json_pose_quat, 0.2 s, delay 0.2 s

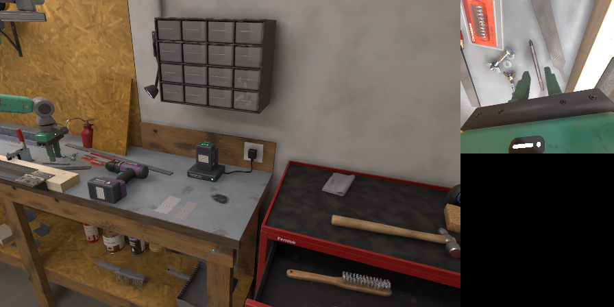R 314 298 38, 0 0 -100, -88 -48 0, 30. Base. Camera -249 -937 585, 78 47 -41, 53 -85 2
{"arm": {"position": [0.314, 0.298, 0.038], "rotation": [0.002, -0.860, 0.510, -0.001], "gripper": 0.030}, "base": [0.000, 0.000, 0.000]}

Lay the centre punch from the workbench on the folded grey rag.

{"arm": {"position": [0.314, 0.299, 0.019], "rotation": [0.002, -0.855, 0.519, -0.001], "gripper": 0.020}}
